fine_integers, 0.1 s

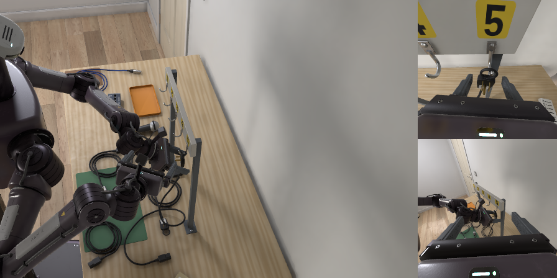R 334 -363 628, 66 65 -38, 69 -73 -4, 110. L 508 -250 399, 77 -32 -55, -40 -92 -1, 66. Camera -8 -1067 1606, 40 54 -74, 85 -52 8
33446,-36273,62776,-21405,-8137,-14149,11000,50784,-25030,39922,25606,-5361,13842,6625

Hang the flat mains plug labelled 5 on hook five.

33443,-36273,62761,-21409,-8150,-14161,11000,49648,-24701,40064,25539,-5373,13905,6625
